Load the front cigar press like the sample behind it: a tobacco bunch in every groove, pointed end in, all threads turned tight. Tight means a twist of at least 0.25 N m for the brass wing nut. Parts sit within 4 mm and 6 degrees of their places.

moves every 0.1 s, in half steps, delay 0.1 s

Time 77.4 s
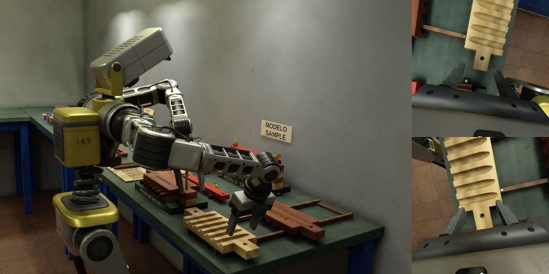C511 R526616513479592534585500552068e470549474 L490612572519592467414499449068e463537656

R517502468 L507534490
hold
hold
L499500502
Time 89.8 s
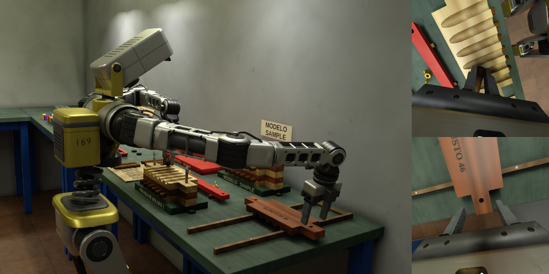C511 R580617541489598517585500552068e516559514 L464602629495598482403500525017e436544700

L492502382499592502500
L493508395497582500500
L495520423498558499500
R500500500 L499530453498536499500
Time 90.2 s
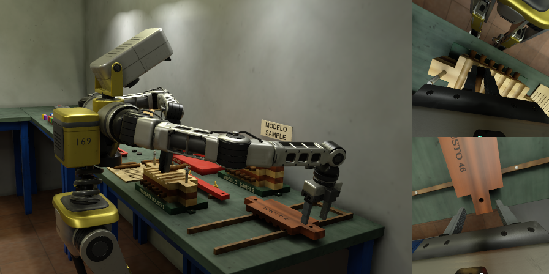C511 R580617541489598517585500552068e516559514 L462603605484598489439499579017e455547679

L500534478498518499500
L499532494
L499520502
hold
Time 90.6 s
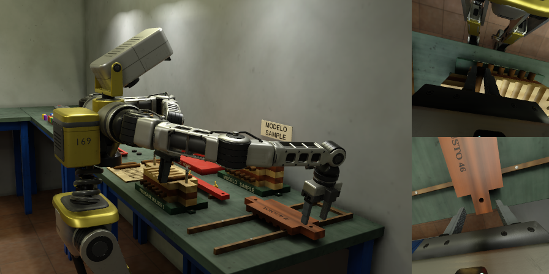C511 R580617541489598517585500552068e516559514 L462610600483598490449500586017e457550676

L502500501
hold
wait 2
L500500500500500500507
hold
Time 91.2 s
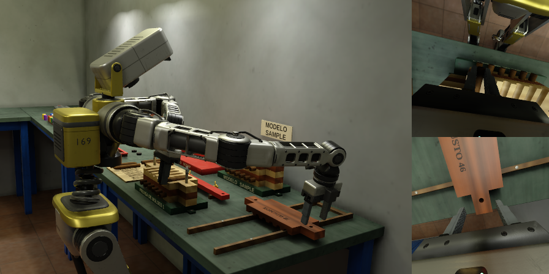C511 R580617541489598517585500552068e516559514 L462610600484598490448500586024e457550676

hold
hold
L500490500
L500476500
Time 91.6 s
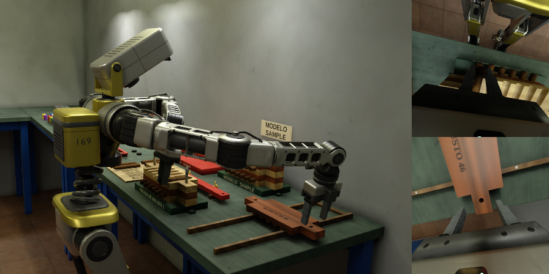C511 R580617541489598517585500552068e516559514 L462609600484598490448500586024e457550676

L500468503500498500500
L500468510500494500500
L504476532500482500500
L510484563500464500500e458484561
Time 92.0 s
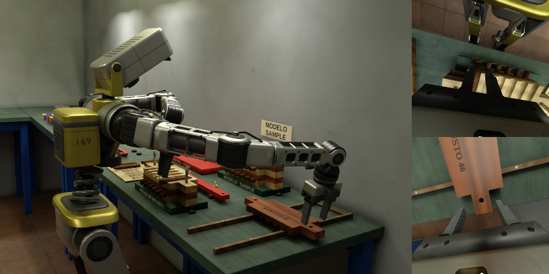C511 R580617541489598517585500552068e516559514 L462602604485598489443500582024e454547680

L515490594500448500506e433486585
L518494615500438500500
L515500622500432500500
L511504624502428501500
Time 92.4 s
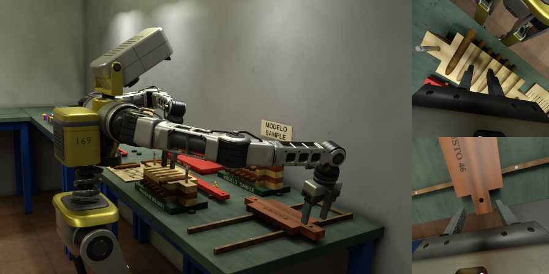C511 R580617541489598517585500552068e516559514 L466601627491598483412501548030e436545700

L499508624502424501500
L483512622500420500500
L468516619500418500500
L461518616500416500500e363506529
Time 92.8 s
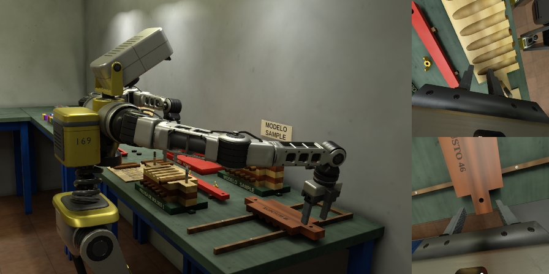C511 R580617541489598517585500552068e516559514 L463604655502598480401500489030e408548713

L454522614502414501500
L450524614502412501500
L444526612500414500500
L440524611500414500500
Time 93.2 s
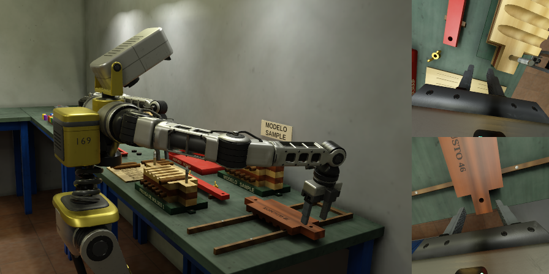C511 R580617541489598517585500552068e516559514 L452609680514598486429500430030e378550714

L436526609502414501500
L435526608502414501500
L433528607500414500500
L429528606500414500500
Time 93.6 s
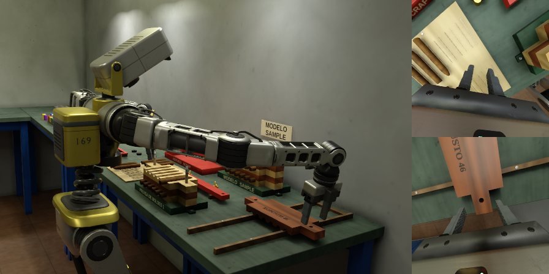C511 R580617541489598517585500552068e516559514 L438615704519598497488499401030e356552706

L430526600502418501500
L436524589502426501500e463504472
Re500502500 L449520569500440500500e475508483
L465512546500460500500
